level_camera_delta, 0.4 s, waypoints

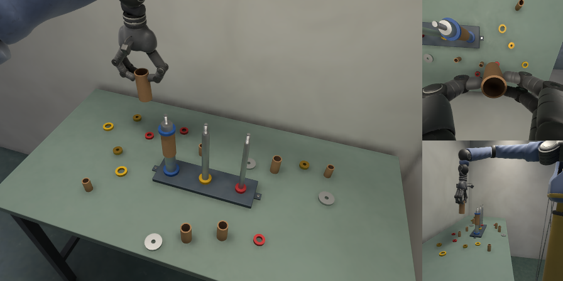R -200 554 817, -3 100 2, -95 -3 31, 34, tips 0 -29 158, 15 28 160, -15 28 160. Base. Camera 859, 2 71 71, 100 -2 0

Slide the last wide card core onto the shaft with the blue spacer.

R578436376499500502485t500509496i500491497m500491496
